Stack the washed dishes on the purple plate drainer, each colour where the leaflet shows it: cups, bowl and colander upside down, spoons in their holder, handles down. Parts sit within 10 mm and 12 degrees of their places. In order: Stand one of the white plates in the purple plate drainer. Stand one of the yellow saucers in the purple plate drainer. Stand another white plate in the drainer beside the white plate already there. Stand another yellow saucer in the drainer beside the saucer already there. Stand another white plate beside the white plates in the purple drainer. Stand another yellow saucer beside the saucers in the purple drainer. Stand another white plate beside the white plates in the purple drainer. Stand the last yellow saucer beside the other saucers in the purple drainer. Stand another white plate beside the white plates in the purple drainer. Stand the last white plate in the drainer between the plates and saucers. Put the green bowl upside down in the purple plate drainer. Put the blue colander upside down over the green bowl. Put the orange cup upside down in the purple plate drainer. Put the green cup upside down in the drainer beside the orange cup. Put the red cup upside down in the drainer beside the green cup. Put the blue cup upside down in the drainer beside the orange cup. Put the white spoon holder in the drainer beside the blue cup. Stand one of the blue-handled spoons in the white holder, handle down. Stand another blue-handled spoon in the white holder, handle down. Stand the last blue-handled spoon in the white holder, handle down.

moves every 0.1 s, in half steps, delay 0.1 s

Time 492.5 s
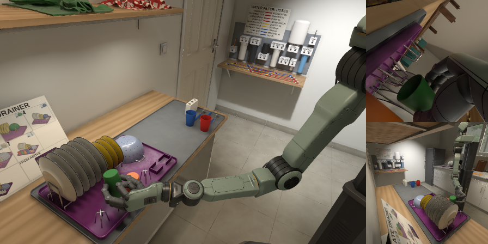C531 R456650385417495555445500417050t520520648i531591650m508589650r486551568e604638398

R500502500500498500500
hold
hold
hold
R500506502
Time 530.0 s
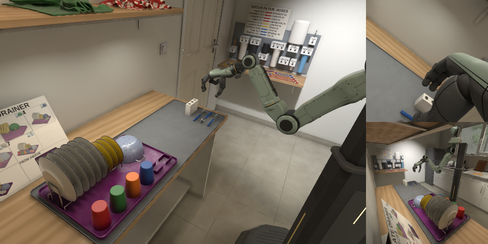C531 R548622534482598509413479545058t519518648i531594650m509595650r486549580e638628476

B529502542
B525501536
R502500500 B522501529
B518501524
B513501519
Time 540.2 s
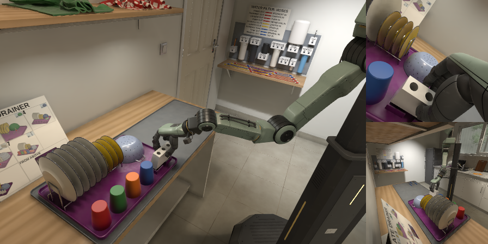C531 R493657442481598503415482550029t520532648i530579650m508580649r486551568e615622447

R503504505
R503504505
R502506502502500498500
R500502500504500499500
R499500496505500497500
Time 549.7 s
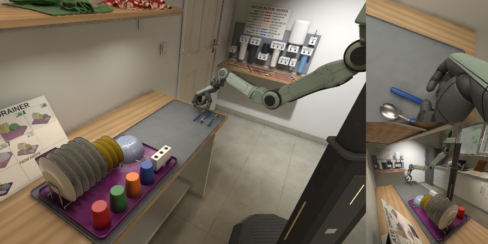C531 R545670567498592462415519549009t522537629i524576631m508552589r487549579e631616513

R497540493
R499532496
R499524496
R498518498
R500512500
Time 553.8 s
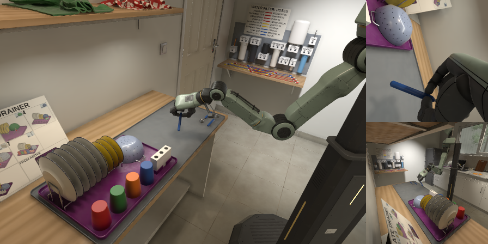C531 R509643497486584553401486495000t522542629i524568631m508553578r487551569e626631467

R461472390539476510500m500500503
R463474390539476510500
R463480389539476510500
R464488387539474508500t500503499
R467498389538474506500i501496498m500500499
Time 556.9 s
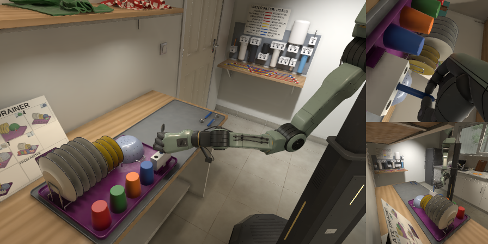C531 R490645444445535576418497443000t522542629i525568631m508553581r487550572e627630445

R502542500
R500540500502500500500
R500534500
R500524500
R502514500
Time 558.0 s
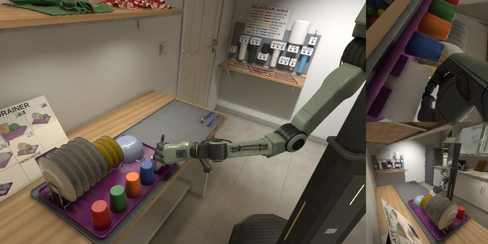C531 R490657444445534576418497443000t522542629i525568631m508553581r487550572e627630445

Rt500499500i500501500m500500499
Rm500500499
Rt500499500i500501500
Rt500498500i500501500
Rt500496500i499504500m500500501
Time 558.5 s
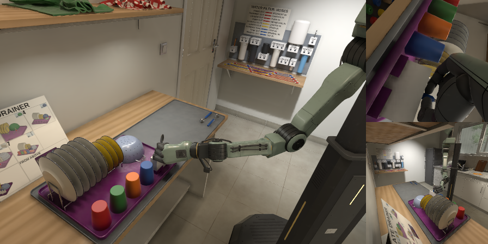C531 R490657444445534576418497443001t522541629i525569631m508553581r487550572e627630445

Rt500495500i499507500m500500504r500499504
Rt500497500m500500506r500499506
Rm500500506r500499506
Rm500500505
R503498496r500500502
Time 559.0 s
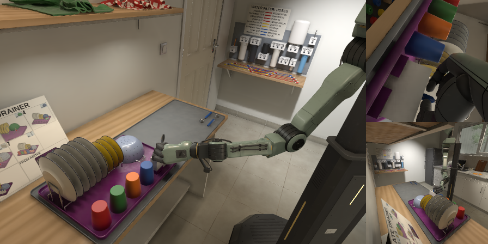C531 R490657444445534576418497443009t522537629i524576631m508553586r487549578e627630445

R506498491
R511496484
R517494477
R523488468
R530480465498502500500
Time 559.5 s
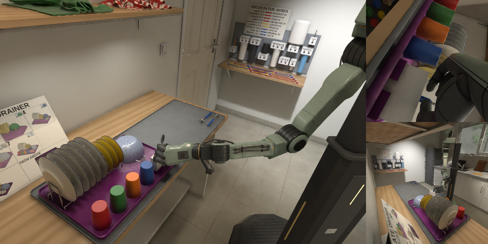C531 R493656440445534576418497443009t522537629i524576631m508553589r487549579e629631444

R537480479496506497500
R544482503496510497500
R547490542493516496500
R549500579489524494500
R548504604487528493500
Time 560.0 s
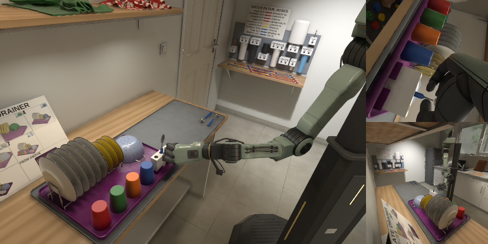C531 R504652439452539578414497449009t522537629i524576631m508553589r487549579e636634444

R548506616483532493500
R545508619482534490500
R541508619482534490500
R541508621479534492500
R540506622477534491500
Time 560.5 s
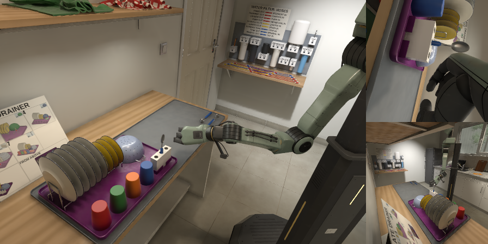C531 R518655470478555581403497476009t522537629i524576631m508553589r487549579e641637453

R542506625477534491500
R542506623477534493500
R540506622477534493500
R540504622479532494500
R542504623478532496500
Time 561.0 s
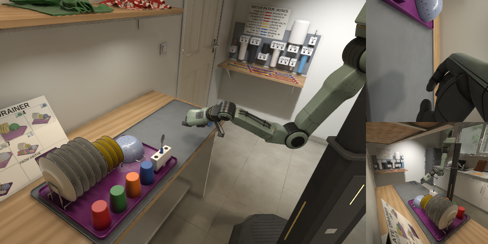C531 R531658503507573568400502507009t522537629i524576631m508553589r487549579e640637462

R545506621478530496500
R547504622478528498500
R547502622478528500500
R545504621478528500500
R545502621479526502500
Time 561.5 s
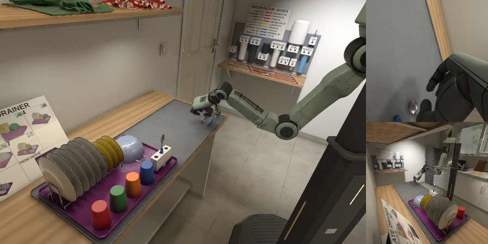C531 R545660537525585545406510534009t522537629i524576631m508553589r487549579e636634476

R546500613481522502500
R543500601483520503500
R532500574487514503500
R521498547493510503500
R510498520
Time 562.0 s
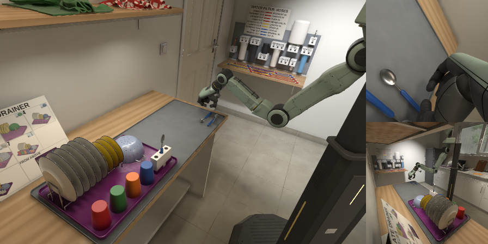C531 R557661564530592523415516549009t522537629i524576631m508553589r487549579e633629492

R501500504
R500500500500500500500
hold
R500500500
R498506498
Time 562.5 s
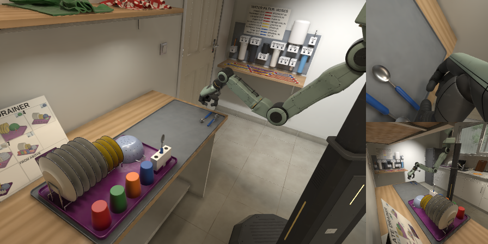C531 R558660567531593521416516551009t522537629i524576631m508553589r487549579e633628494

R497514495
R497526493
R496534491
R494540491
R494542491
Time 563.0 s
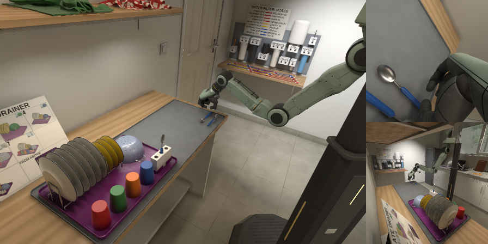C531 R557666566531593521416516551009t522537629i524576631m508553589r487549579e634629492

R496544491
R496540491
R497534493
R499526496
R498518498
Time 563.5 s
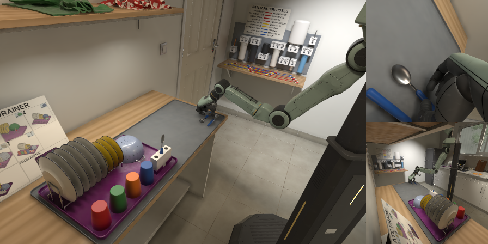C531 R556677564531593521416516551009t522537629i524576631m508553589r487549579e635630490

R500512498
R500506500
R500504500
hold
hold
Rt500503500i500497500
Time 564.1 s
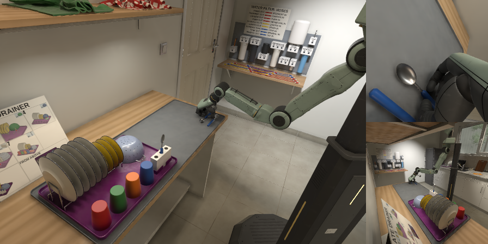C531 R556680563530593522416516551009t522537629i524576630m508553589r487549579e635631490

Rt500505500i500495500
hold
Ri500495500
Rt500502500i500495500
Rt500502500
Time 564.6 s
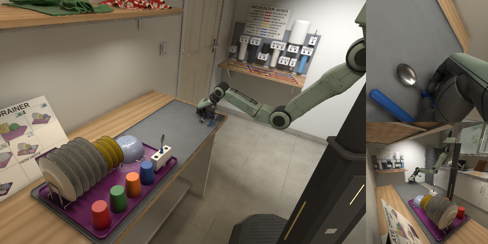C531 R555680563530593521416516551001t522541629i524571630m508553589r487549579e635631490

Rt500503500i500495500
Rt500500499i500499499
Rt501502498i501497498m500500498r500500498
Rt501504497i501495497m500500496r500500496
R500498500
R500492498t501505498m500500496r500500496
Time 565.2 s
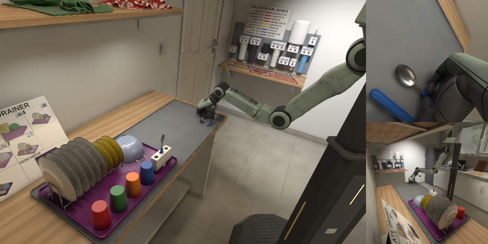C531 R556680563530593521416516551000t522542629i525569630m508553587r487549578e635631490

R500482500i501496498m500500496r500500497
R500468502t500503499i500498499m500500496r500500497
R500460502m500500496r500501497
R500456500m500500498
R496456491500504502500r500501500
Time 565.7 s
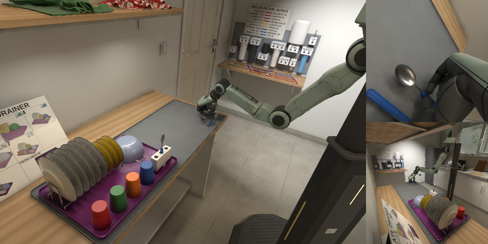C531 R556674563530593522416516551000t522542629i524568630m508553581r487549572e635630490

R488458477501510506500m500500501
R477464454503518513500
R464468427504530521500
R453470409504536529500i501497499
R449474398503538533500t501504498m500500499r500500499
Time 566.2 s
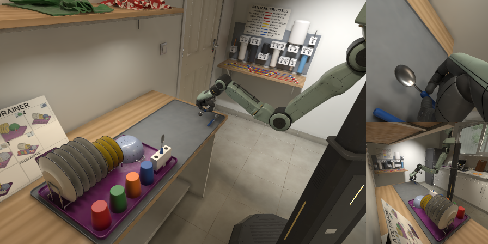C531 R550663553523595519423506563000t522542629i524569631m508553581r487550572e634631485

R448476394503538537500i501496498m500500498r500501498
R448476394502536541500t501505498m500501497r500501497
R448474396499532543500i501495498m500501497r500501497
R448476396499528545500m500501497
R448474394498526549500r500501498
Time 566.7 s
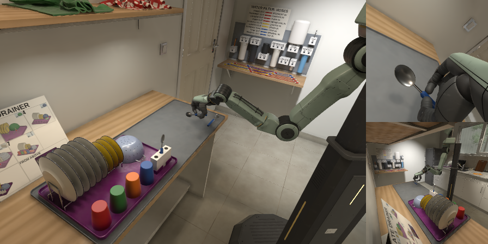C531 R534656524493598519452480586000t522542629i525568631m508554578r487551569e636635470

R448476394496524550500i500495497
R450476396494520552500
R450476396492516551500
R450478394487512553500
R450476396485508554500
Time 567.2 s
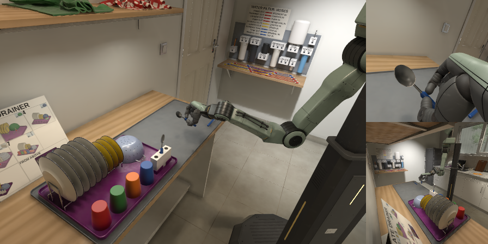C531 R518648494452585522486468594000t522542629i524568631m508554576r487552567e636636459

R452478396483506554500
R451480398479504553500i501496498
R453480401474500550500t500503499i500498499m500500501r500499501
R458484406468498547500m500499503r500499503
R465488419470496539500t500504498i500497498m500499504r500499503
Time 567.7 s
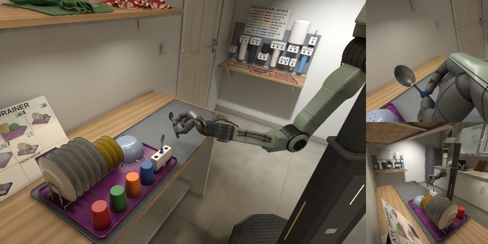C531 R502641465417554513504483598000t522542629i524568631m508554576r487552567e633633449

R475492444478496526500t501504498i501496498
R486496469487498516500t501505498m499500500
R495498487493498507500t501504498m500500499r500500499
Rt500503499i500497499r500499500
Rm500500501r500499501
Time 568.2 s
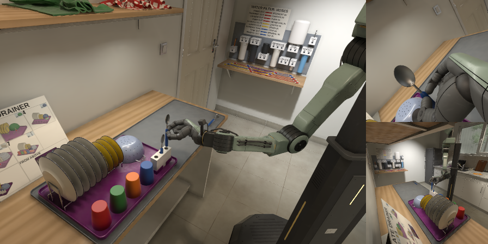C531 R495638451406535503504502600000t522542629i525568631m508553579r487551570e630632445

Rm500500502r500499502
Rr500500502
R502502502500500502500
R502506502
R502510502502500502500
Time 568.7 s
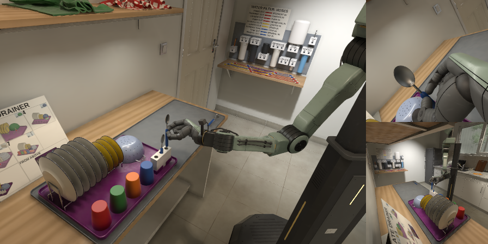C531 R495638451406534503504502600000t522542629i524568631m508553581r487550572e631632445

R502512500501500504500
R502514500
R502514500
R502512500
R500510500
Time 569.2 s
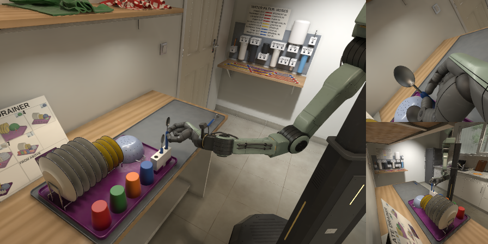C531 R496642451405532503504502600000t522542629i524568631m508553581r487550572e632632446

R500508500
hold
hold
hold
R500508500
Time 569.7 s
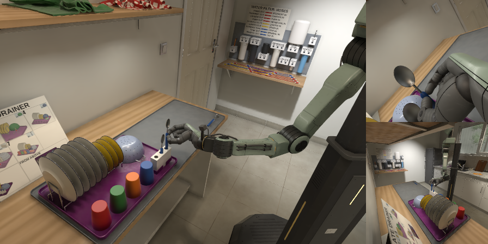C531 R496643451405532503504502600000t522542629i524568631m508553581r487550572e632632446

R500516500
R500526500
R502536500
R502542500
R500542500
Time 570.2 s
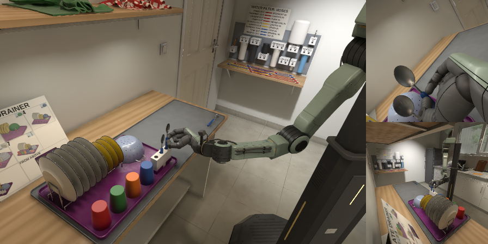C531 R496651451405532503504502600000t522542629i524568631m508553581r487550572e632632446

R500534500
R500524500
R500514500
R502506500
R502502500
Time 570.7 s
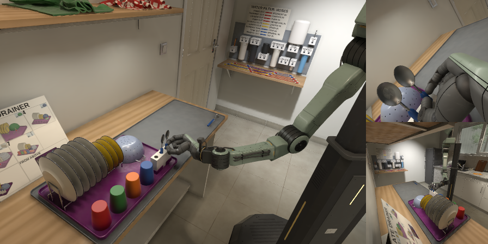C531 R496658451405532503504502600000t522542629i524568631m508553581r487550572e631632446

hold
hold
Rt501502499i501498498m500500501
Rt500501500i500499500
Rt500499500i500501500m500500499
Rm500500499
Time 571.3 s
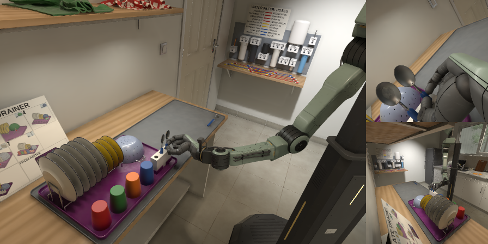C531 R496658451405532503504502600000t522542629i525568631m508553581r487550572e631632446

Rt500498500i500502500
Rt500496500i499505500m500499504r500499503
Rt500495500i499507500m500500506r500499505
Rm500500507r500499506
R500500500m500500503
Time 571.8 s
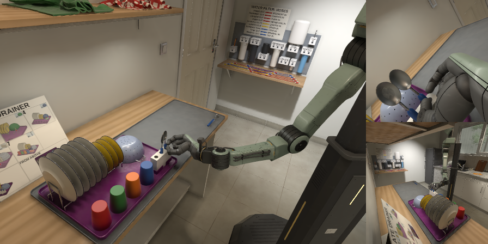C531 R496658451405532503504502600006t522538629i524573631m508552584r487549575e631632446

Rt500500499i500501499m500500503
Rr500500501
R504500499r500500501
R510498500m500500501
R518496500
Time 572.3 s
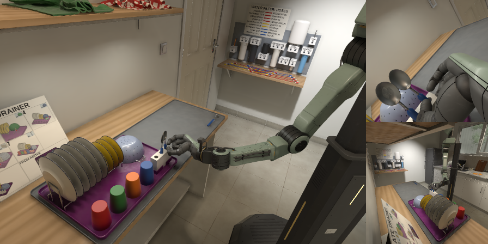C531 R496658451405532503504502600009t522536628i524576630m508552589r487549579e631632446

R529494500
R539490498
R549482502
R553480519500500492500
R557484540501500484500
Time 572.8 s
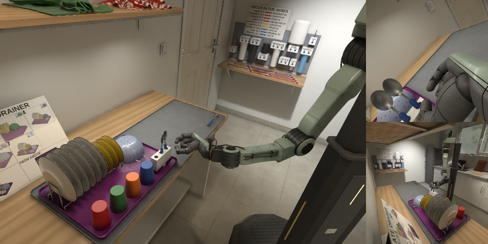C531 R507655451406534503504502600009t522536628i524576630m508552589r487549580e640636448

R554492568501500474500
R549502590501498464500
R545508599502494460500
R543510601502490458500
R545508601500486459500
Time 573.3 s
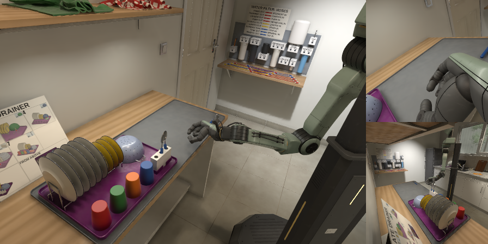C531 R522656473421561500500500600009t522536628i524576630m508552589r487549580e653641456

R545508601500484461500
R545508599499480463500
R544506597499476465500
R544506597500474469500
R544506597500470471500
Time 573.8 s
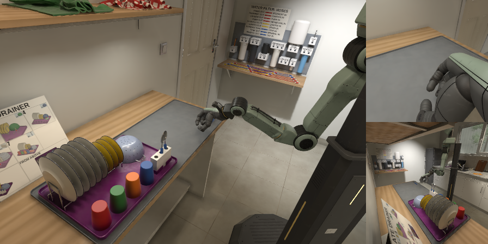C531 R536659500448584485481505598009t522536628i524577630m508552589r487549580e655641464

R546506595499468473500
R546502595498464479500
R544504595498462481500
R546504597499460484500
R548504597498456487500
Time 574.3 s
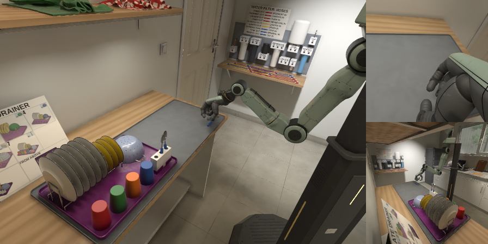C531 R550661526475592470451515586009t522537628i524577630m508552589r487549580e651639475

R547502599500454492500
R549500600500452498500
R550500596500452502500
R540498575502462502500
R527498550504476503500
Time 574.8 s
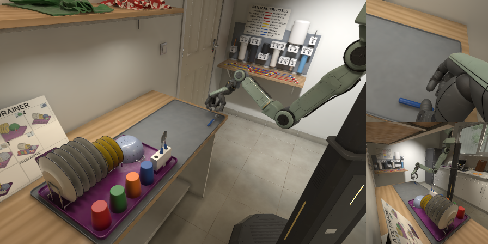C531 R564661553494592462419517556009t522537628i524577630m508552589r487549580e647633496

R514500523502488502500
R505500505
R500498500
hold
hold
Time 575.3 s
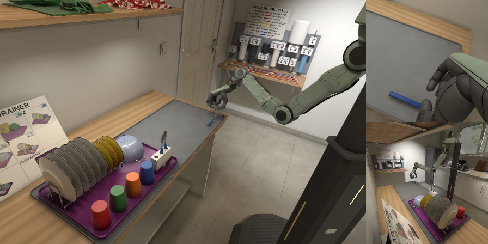C531 R567661557496593462414516549009t522537628i524577630m508552589r487549580e647630501

hold
R498508498
R499520496
R497534493
R496544491
R494550491502498500500
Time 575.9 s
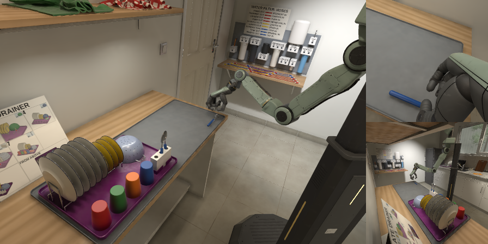C531 R566666556496593462414516549009t522537628i524577630m508552589r487549580e647631500

R496552489
R498546491
R497536495
R498526498
R500518498
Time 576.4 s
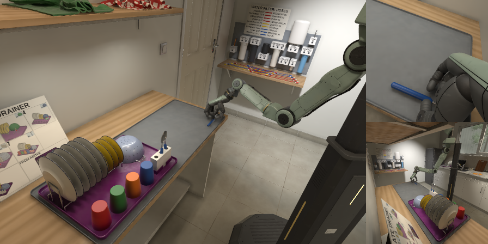C531 R565678554496593463414516548009t522537628i524577630m508552589r487549580e648633497

R500510498
R500506500
hold
Ri500500501
hold
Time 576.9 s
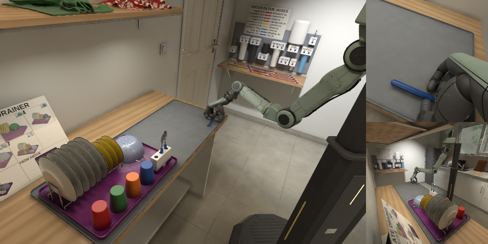C531 R565681554496593463414515548009t522537628i524576630m508552589r487549580e648633497

hold
Rt501503501i500498501
Rt500504501i500496501
Rt500504500i500496500
Ri500495500
Rt500503500i500495500
hold
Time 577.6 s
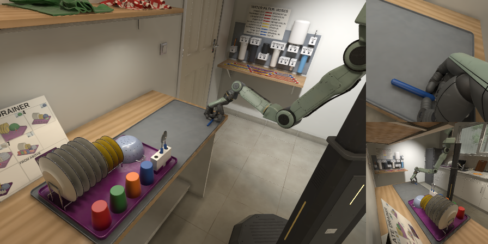C531 R565681554496593463414515549003t522541629i524572630m508552589r487549580e648633497

Rt500503500i500495500
Rt500500499i500499499
Rt501502498i501497498m500500497r500500497
Rt501504497i501496497m500500496r500500496
R500496500
